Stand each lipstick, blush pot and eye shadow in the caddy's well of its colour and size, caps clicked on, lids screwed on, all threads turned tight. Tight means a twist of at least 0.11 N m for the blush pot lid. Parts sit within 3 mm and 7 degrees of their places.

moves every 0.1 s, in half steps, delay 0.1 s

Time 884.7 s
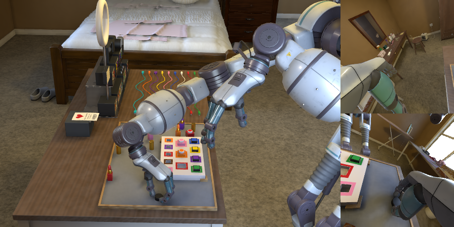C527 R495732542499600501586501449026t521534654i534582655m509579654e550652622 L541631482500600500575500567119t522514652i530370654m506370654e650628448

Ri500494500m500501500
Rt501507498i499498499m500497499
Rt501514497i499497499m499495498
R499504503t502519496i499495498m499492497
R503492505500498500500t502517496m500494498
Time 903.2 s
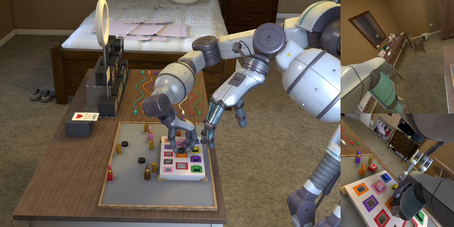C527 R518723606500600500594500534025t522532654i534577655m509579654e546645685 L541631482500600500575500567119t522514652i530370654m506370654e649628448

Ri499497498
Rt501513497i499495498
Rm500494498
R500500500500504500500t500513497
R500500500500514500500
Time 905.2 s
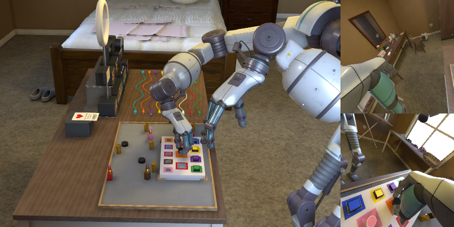C527 R519723606501600502548501413020t521536653i534577654m508578654e561646717 L541631482500600500575500567119t522514652i530370654m506370654e649628448

R501502502499562503500e529480548
R500502500499562503500
R498502501498562501500t501516496m500491497
R501502502498560501500
R500500500499550503500
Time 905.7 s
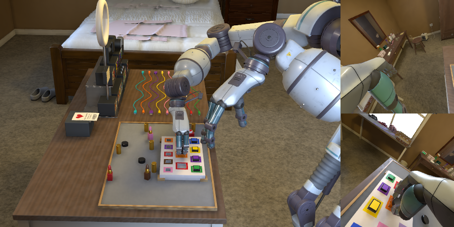C527 R519723606501600501493501400020t521536653i534577654m508578654e568643728 L541631482500600500575500567119t522514652i530370654m506370654e650628448

R500502500499544503500
R500502500498540501500
R500502500500540500500
R500502500500540500500
R500502500501540502500e505510502
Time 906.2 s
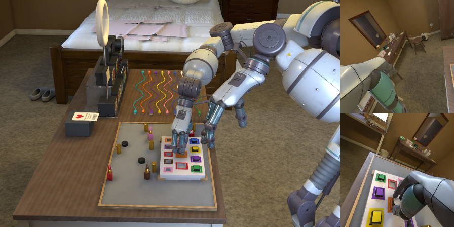C527 R519723606501600500454500411020t520536653i534576654m508578655e571643732 L541631482500600500575500567119t522514652i530370654m506370654e650628448

R499502503501540502500
R499502503500540500500t505516496m500490496
R498502501500542500500
R500502500500538500500
R500502500501526502500
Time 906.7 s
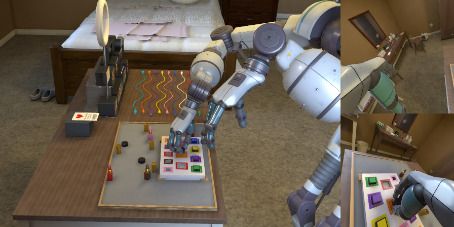C527 R519723606500600500425500434020t518536653i534576654m509578655e572647732 L541631482500600500575500567119t522514652i530370654m506370654e650628448

R501502502503518501500t507516496
R500500500500498500500
hold
Rt508516496
hold
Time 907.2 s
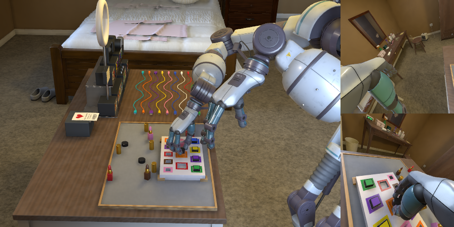C527 R519723605500600500419499441020t518536653i534576654m509578654e573649731 L541631482500600500575500567119t522514652i530370654m506370654e650628448

hold
R500498500t506514497i499494498m499491497
Rt503506499i499498499m500496499
Rt499500500i500501500m500501500
Rt500499500
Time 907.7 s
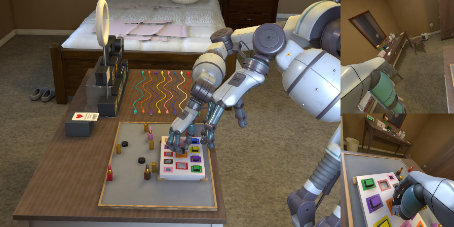C527 R519723605500600500420500441021t519535653i534576654m509578655e573649731 L541631482500600500575500567119t522514652i530370654m506370654e650628448

Ri500501500m500501500
Rt501499500i500501500m500501500
Rt501498500i500502500m500502500
R498496501t501494500i500508500m500506500
R493486503500496500500t502492500i500510500m500509500
R484474508500492500500t502495500m500507500
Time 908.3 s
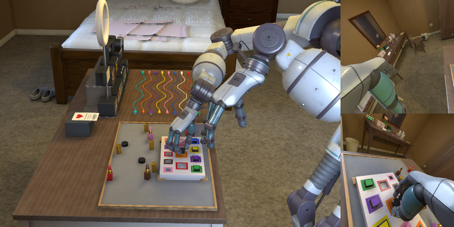C527 R518723606500600500419500441032t519530653i534582654m509583655e572649731 L541631482500600500575500567119t522514652i530370654m506370654e650628448

R467474515500482500500
R452482520500474500500
R441490525499468498500
R436498528499466498500
R434500529500466500500
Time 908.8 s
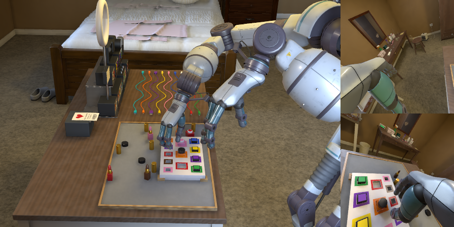C527 R506718611500600500436500423041t521527653i534588655m509589655e571642733 L541631482500600500575500567119t522514652i530370654m506370654e650628448

R434500529500466500500
R435498531500464500500
R434498529500464500500
R436500528500464500500e478500473
R436500528500464500500
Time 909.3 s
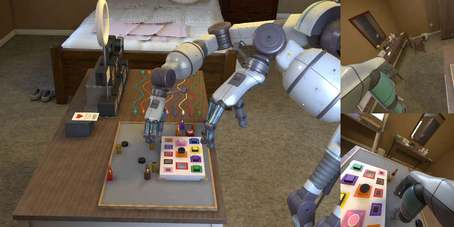C527 R488718619501600500464500407041t521527653i534588655m509589655e567641728 L541631482500600500575500567119t522514652i530370654m506370654e650628448

R436500528500464500500
R438502527500464500500
R436500528501466502500
R436500528501466502500
R436502528503464501500
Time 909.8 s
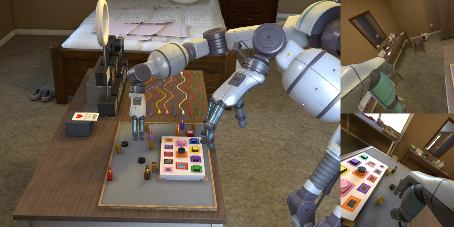C527 R473718626501600500493500400041t521527653i534588655m509589655e561644718 L541631482500600500575500567119t522514652i530370654m506370654e650628448

R438502527503464501500
R444510522503470501500
R454520519503476501500
R468532513503482501500
R480538509503488501500
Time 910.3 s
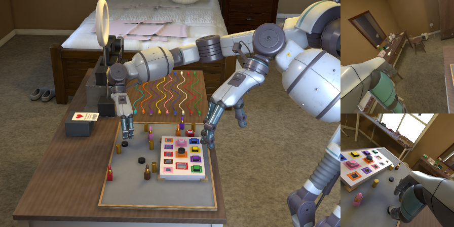C527 R459721632501600499520499402041t521527653i534588655m509589655e551647698 L541631482500600500575500567119t522514652i530370654m506370654e650628448

R491534504
R496520502e495500489
R501512502
hold
R500502500
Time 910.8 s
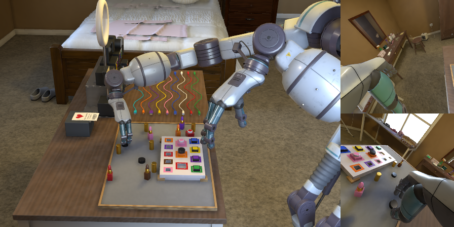C527 R457727633501600500524500403041t521527653i534588655m509589655e549648690 L541631482500600500575500567119t522514652i530370654m506370654e650628448

hold
hold
hold
R500508500
R500516500
R502524499
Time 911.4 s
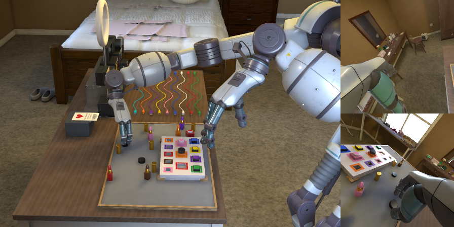C527 R457728633500600500524500403041t521527653i534588655m509589655e549648689 L541631482500600500575500567119t522514652i530370654m506370654e650628448

R500524500t500503500i500498500m500497500
R501520502t500507500i500495500m500494500
R500512500
R500506500t500505500i500495500m500494500
Rt500505500i500495500m500494500
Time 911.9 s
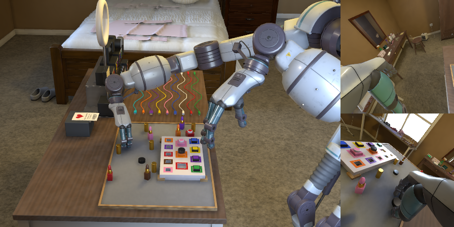C527 R457732633500600500524500403033t521531654i534584655m509584655e549650687 L541631482500600500575500567119t522514652i530370654m506370654e650628448

Rt500506500i500495500m500494500
Ri500495500m500494499
Rt500507499i500495500m500494499
Rt500503499i500495500m500499499
Rt501507498i499499499m500498499
